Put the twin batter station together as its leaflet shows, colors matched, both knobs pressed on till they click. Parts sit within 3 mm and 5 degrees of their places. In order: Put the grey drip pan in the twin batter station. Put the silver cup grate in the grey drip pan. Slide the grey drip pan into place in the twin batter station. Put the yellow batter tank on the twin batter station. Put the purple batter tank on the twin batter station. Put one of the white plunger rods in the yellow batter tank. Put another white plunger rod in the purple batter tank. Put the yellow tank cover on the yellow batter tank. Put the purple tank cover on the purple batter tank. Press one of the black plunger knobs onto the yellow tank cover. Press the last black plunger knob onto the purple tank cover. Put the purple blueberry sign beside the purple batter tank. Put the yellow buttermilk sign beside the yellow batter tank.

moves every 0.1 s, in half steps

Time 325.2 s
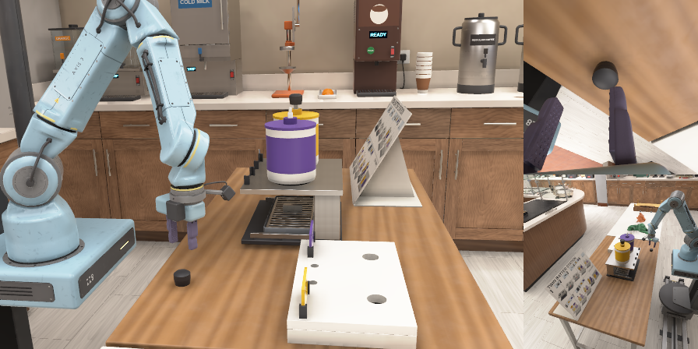C516 R462607479500600500577500437047e434489515

R494526485
R496512493
hold
hold
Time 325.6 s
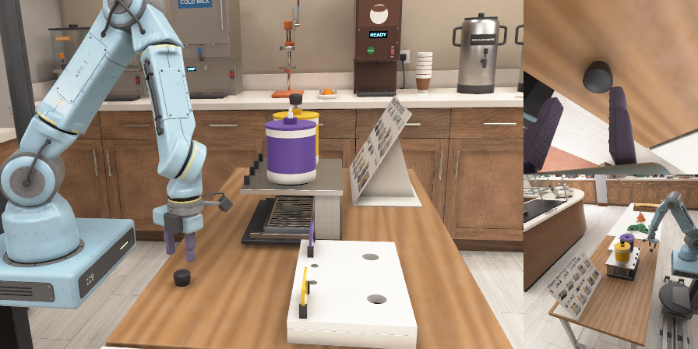C516 R462611477500600500578500438047e437490512

hold
R501520494
R499542488501498498500
R500548490
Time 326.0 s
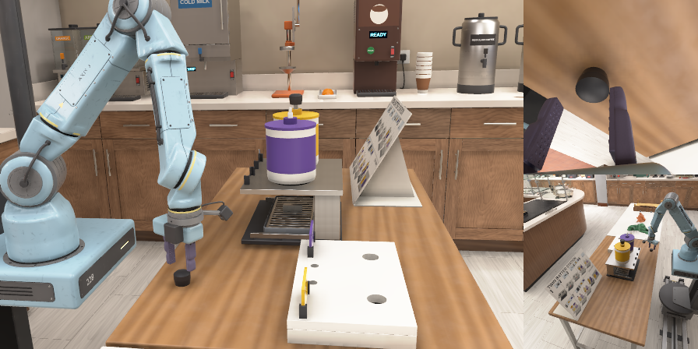C516 R462617475501600500579500438047e440493508

R497538497500500500500
R499528502
R498518500
R498508500
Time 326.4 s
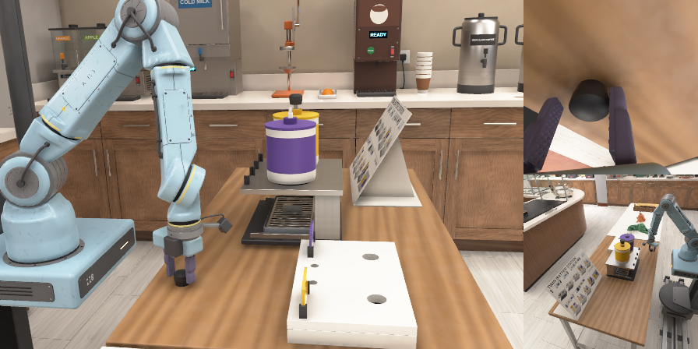C516 R461622475501600500579500438047e444496504

hold
hold
hold
R500500500500500500460
R500500500500500500460
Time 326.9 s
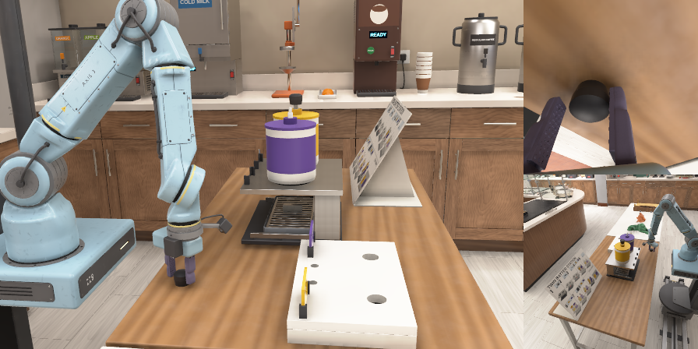C516 R461622475501600500579500438040e445496503

R500500500500500500460
R500500500500500500466
hold
hold
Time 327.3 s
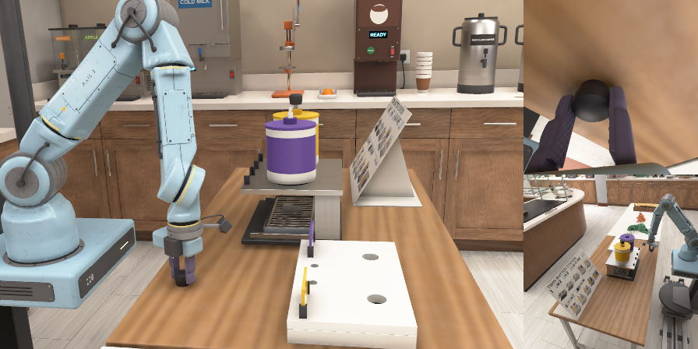C516 R461622475501600500579500438032e445496503

R500486500
R502460501
R508434508
R519416518500498500500
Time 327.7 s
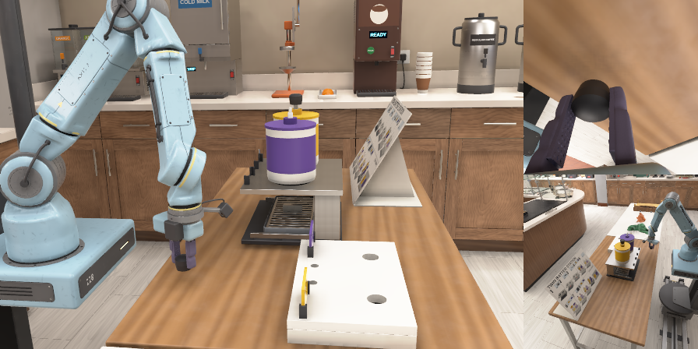C516 R462612476501600500579500438032e439492509

R525408525500496500500
R527404526500494500500
R527402526500494500500
R527402526500496500500
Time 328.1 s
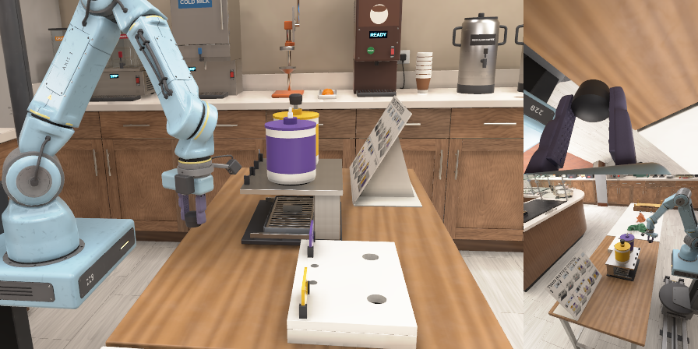C516 R468590482501600500581500442032e424483519

R527404526500496500500
R527402526500496500500
R527402528500496500500
R527402528500494500500
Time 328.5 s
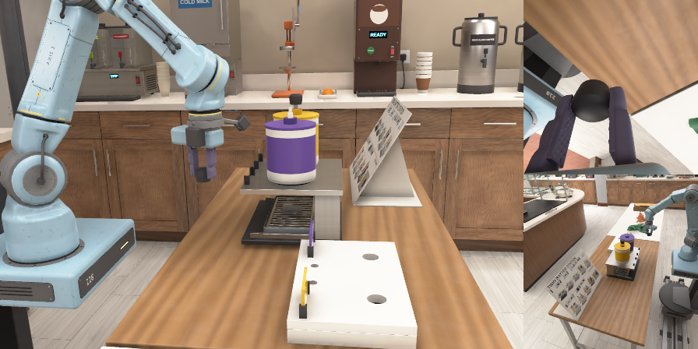C516 R473569488501600500583499444032e411478520

R527402526
R527402526500496500500
R530404530500494502500e486496503
R535410535500494502500
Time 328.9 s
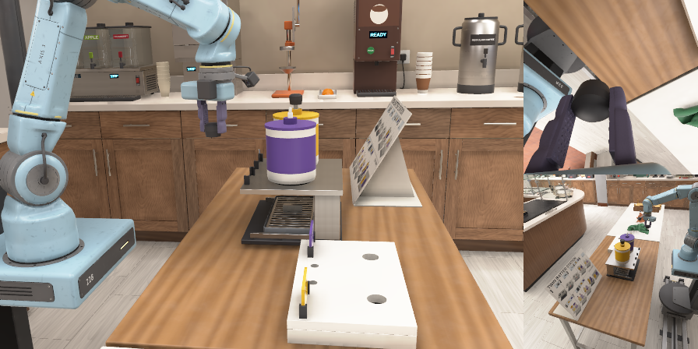C516 R479547494500600500585500447032e404475518

R549424548500494500500
R560448560500494500500
R568470570500494500500
R574490575500494500500
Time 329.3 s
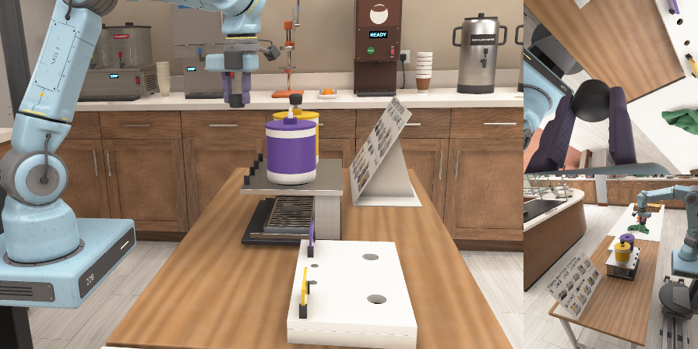C516 R492537507500600500587500450032e411479524

R576498576500494500500
R576502576
R572502575502496500500
R571502571501494498500
